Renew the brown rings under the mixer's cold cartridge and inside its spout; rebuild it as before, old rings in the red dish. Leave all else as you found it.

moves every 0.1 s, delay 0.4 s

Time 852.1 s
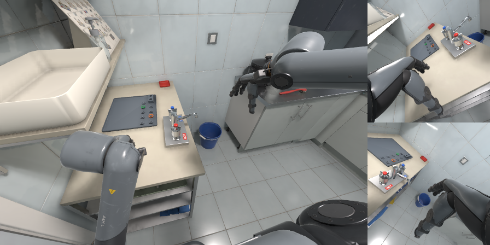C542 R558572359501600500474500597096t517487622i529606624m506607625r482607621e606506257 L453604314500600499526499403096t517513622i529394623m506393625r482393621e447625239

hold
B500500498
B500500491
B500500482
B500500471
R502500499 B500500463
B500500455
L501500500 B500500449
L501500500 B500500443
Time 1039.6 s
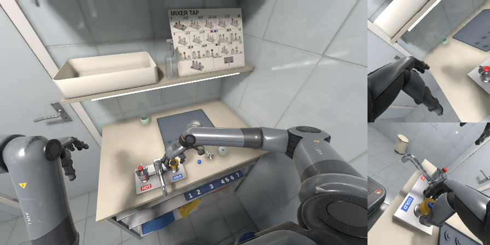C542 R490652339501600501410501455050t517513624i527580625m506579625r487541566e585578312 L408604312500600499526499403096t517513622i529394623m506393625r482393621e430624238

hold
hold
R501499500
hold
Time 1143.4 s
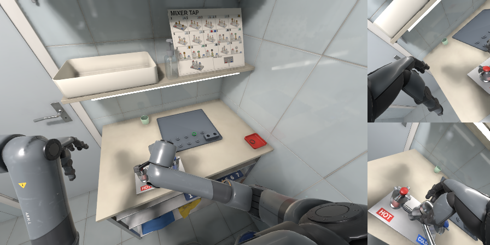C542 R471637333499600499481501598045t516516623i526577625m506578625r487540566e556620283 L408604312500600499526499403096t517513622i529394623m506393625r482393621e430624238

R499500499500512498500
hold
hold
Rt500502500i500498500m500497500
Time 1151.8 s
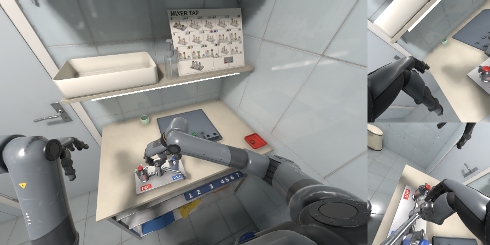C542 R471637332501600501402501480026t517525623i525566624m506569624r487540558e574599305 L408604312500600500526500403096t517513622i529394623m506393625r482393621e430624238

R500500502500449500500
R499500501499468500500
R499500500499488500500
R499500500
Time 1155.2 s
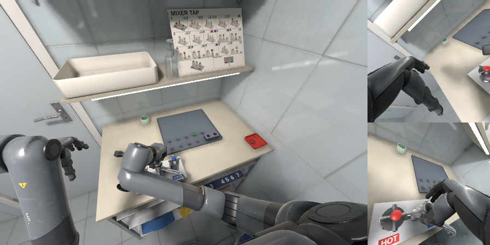C542 R470637333499600500545500589045t517516624i526578625m506577624r487540566e535621276 L408604312500600499526499403096t517513622i529394623m506393625r482393621e430624238

hold
Rt500505500i500496500m500496500
Ri500495500m500495500
R500500499500499500500t500505500i500495500
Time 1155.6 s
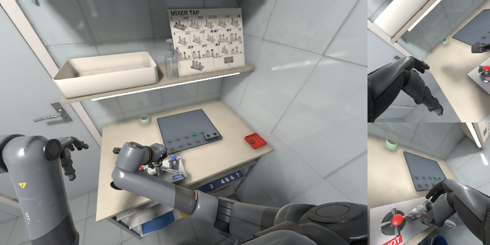C542 R470637333500600500549500587045t517516624i526578625m506577624r487540566e534621276 L408604312500600499526499403096t517513622i529394623m506393625r482393621e430624238

Rt500504500i500495500m500495500
R501500500500498500500t500504500i500495500m500495500
R500499500500498500500t500499500i500495500m500495500e506499506
R500500500500497500500i500495500m500501500e507498508
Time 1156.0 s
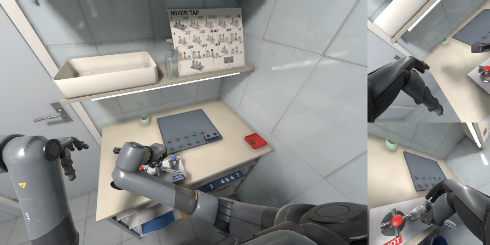C542 R471637333500600500549500587037t517520624i526574625m506574624r487540566e535621276 L408604312500600499526499403096t517513622i529394623m506393625r482393621e431624238

R500500500500495500500t500501500i500499500m500499500
R500500499500486500500t500510498i500498499m500496499
R501500499500467500500t501518496i500494498m500492497r500500497
R501500499500452500500t501519496i499492498m500491497e550501511
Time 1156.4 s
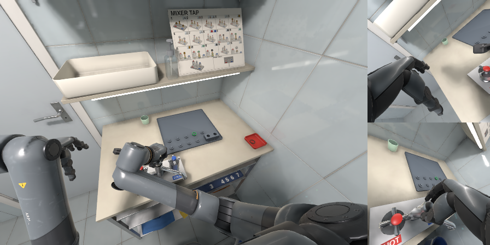C542 R471637333500600500546500589032t517521624i525569625m506570625r487540566e537620278 L408604312500600499526499403096t517513622i529394623m506393625r482393621e431624238

R502500500500446500500t501519495i499491498m500491497r500500497
R502500500500445500500t501521494i499490497m500489496r500500497
R502500500500445500500t500522494r500500497e549484517
R502500500500445501500r500500497
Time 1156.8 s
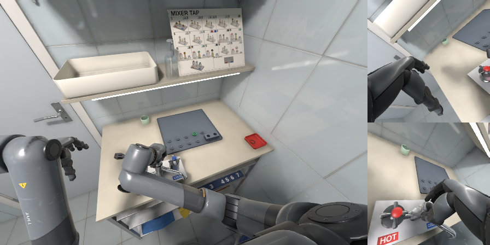C542 R471637333500600500513500599028t518524623i525567624m506569624r487540565e550621281 L409604312500600499526499403096t517513622i529394623m506393625r482393621e431624238

R503500501500445501500r500500497
R503500501500445501500
R502500501500445500500r500501498
R502500502500445500500
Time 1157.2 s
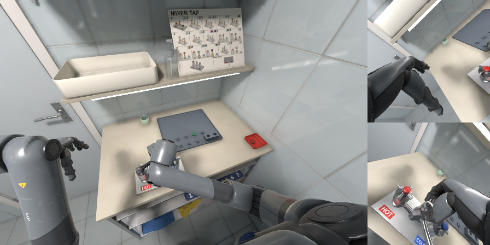C542 R470637332501600500436501576027t518524623i525566624m506569624r487541561e569615288 L408604312500600500526499403096t517513622i529394623m506393625r482393621e431624238

R502500502500445500500e487474531
R502500502500445500500r500501499
R501500502499445500500
R501500502499445500500
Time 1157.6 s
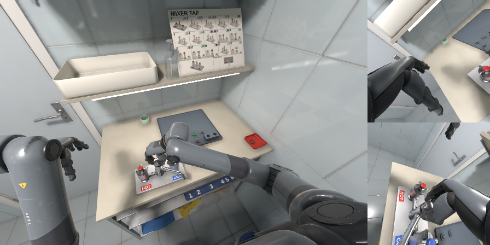C542 R471637332501600500400501504027t518525623i525566624m506569624r487541558e575601302 L408604312500600500526500403096t517513622i529394623m506393625r482393621e430624238

R500500502499445500500
R500500501499453500500
R500498501500474500500
R500497500
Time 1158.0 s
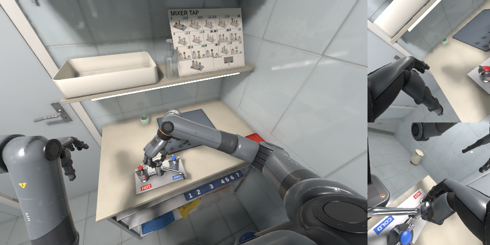C542 R472637332500600500429501430027t518525623i525567624m506569624r487542557e562592313 L408604312500600499526500403096t517513622i529394623m506393625r482393621e430624238

R499496500
R499496500
hold
hold
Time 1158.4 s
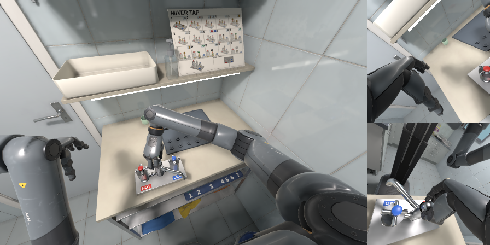C542 R472637332500600500475500403027t517525623i525567624m506569624r487542557e552587317 L408604312500600499526499403096t517513622i529394623m506393625r482393621e431624238

hold
hold
R500496500500508500500
R500494500500518500500
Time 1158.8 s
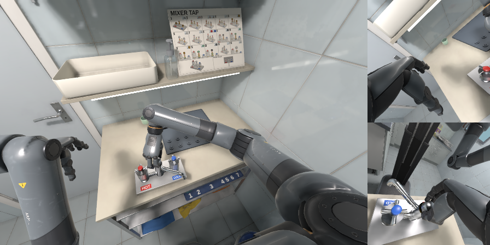C542 R472636332500600500475500403027t517525623i525566624m506569624r486542557e551587317 L408604312500600499526499403096t517513622i529394623m506393625r482393621e430624238

R500496499500533500500
R503497500500543500500
R512494503499531500500
R521490507500515501500
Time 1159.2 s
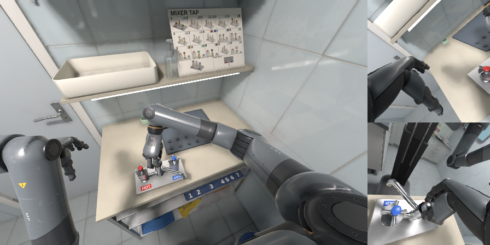C542 R472635333500600500467500406027t517525623i525566624m506569624r487542557e555588316 L408604312500600499526499403096t517513622i529394623m506393625r482393621e431624238

R526492510500512500500
R529496511500515500500
R530498511500517500500
R529498510500518500500
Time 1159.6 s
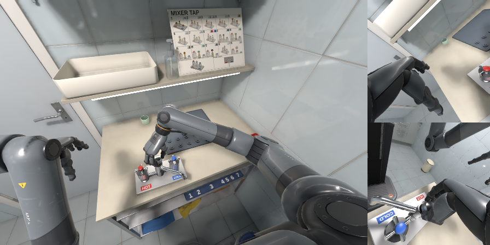C542 R475632334500600500427500431027t517525623i525566624m506569624r486542557e568591312 L408603312500600499526499403096t517513622i529394623m506393625r482393621e430624239

R528499509500518500500
R528500509500517500500
R527503510499517500500
R526506510499518500500
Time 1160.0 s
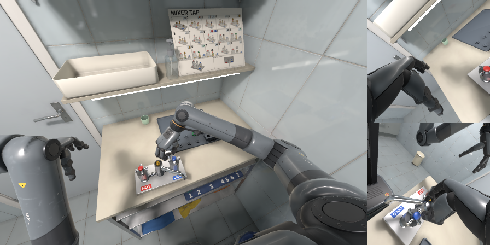C542 R488630338500600500413500450027t517525623i525566624m506569624r487542557e583591306 L408604312500600499526499403096t517513622i529394623m506393625r482393621e431624238

R524511509500518500500
R522517508500518500500
R519521506500517500500
R517523506500517500500
